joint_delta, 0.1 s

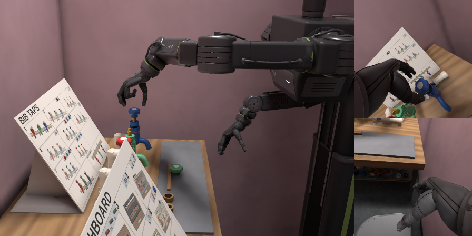R joints -54 2 10 136 24 -55 30, 207 -198 -25, -3 54 -84, 84 -44 -31, 81, tips 13 -10 103, 18 89 104, 3 90 105, -11 90 102, -24 88 86. L joints 91 4 -98 78 56 -71 76, 585 -88 207, 0 0 -100, -99 11 0, 51, tips 12 -8 105, 20 -71 106, 5 -71 106, -8 -35 54, -18 -33 50. Torso joints 760. Camera 573 1100 570, -11 -94 -33, -99 10 3

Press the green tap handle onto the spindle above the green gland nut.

L500499500500500499500499t500500500i500500500m500500500r499501501l500500501
